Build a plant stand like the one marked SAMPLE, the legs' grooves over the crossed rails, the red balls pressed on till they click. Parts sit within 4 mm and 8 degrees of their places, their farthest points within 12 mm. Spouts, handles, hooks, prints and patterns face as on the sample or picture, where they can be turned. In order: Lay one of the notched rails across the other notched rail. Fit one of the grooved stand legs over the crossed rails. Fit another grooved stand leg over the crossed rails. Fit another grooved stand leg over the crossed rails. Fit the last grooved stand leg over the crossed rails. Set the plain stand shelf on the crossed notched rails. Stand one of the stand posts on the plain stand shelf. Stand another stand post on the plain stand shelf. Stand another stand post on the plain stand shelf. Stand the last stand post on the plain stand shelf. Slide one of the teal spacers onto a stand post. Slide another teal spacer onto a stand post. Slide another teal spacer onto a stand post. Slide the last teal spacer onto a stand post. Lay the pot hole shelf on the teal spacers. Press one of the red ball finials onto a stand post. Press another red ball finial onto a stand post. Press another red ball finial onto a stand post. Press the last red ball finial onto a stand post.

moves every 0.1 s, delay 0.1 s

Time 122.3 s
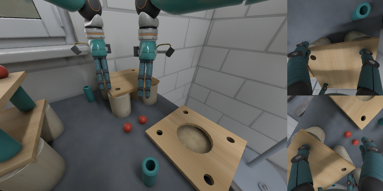C535 R505543332501599489485489402126t500425646i512574647m488574647e563477291 L462543342502599490467511594126t500575645i512426647m488426647e422462288 E500534

R500500501 L500500500
R499500501 L501500500
L501499500
R499498500500500500500 L500498500
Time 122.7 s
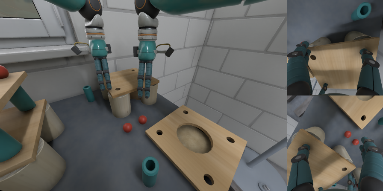C535 R505543332502599489484489402126t500425646i512574647m488574647e562477291 L462543342502599490466511593126t500576645i512426647m488426647e422462288 E500534

R500496500t500499500 L500495500
R500492500 L500492500
R500490500e501491501 L500490500
R500489500 L500489500t500499501
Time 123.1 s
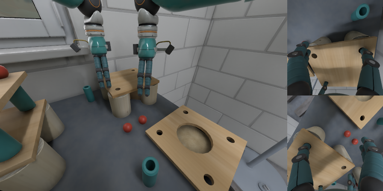C535 R505540332502599489484489402126t500424646i512574647m488574647e562476291 L462540342502599490465510593126t500576645i512426647m488426647e422461288 E500534

R500490500t500501500 L501489500
R499494500 L501494500
Lt500499500
R500500500
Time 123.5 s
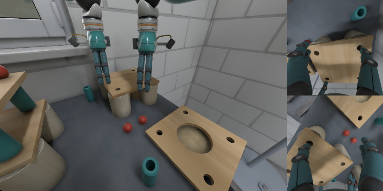C535 R505537332501599489484489402126t500425646i512574647m488574647e562473291 L462537342502599490465510593126t500575646i512426647m488426647e422459288 E500534

hold
hold
R498497496500498500500t500508500i500491500m500492500 L496496496
R495493491501496501500t500512500i500488500m500488500 L490492492501500500500
R491487484501493501500t500511499i500490499m500489499 L481485486e474481490
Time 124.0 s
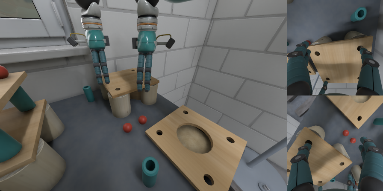C535 R504536331501599489486489402122t500430646i512569648m488569647e563473291 L461536341502599490466510593126t500575646i512426647m488426647e421458288 E500534

R488483477501490501500t500508499i500490499m500490499 L474480480501500500500
R484478470502486501500t500507500i500489500m500489500 L467474474502500500500
R480472465503483502500t500506500i500488500m500488500 L462468470503500501500
R478470461502481502500t500506500i500488500m500488500 L459467467503500501500
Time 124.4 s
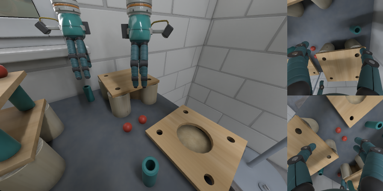C535 R499528320501600492503492400096t500441646i512555647m488555647e566470292 L449525332502600493466507594126t500575646i512426647m488426647e406449281 E500534

R478470459502481501500t500507500i500489500m500488500e494482500 L459467466502500500500
R478470460502481501500t500507500i500488500m500488500 L460468468502500500500
R478470460502481501500t500508500i500488500m500488500 L461468470502500501500
R479472461502482501500t500509500i500488500m500488500 L465473473501500501500
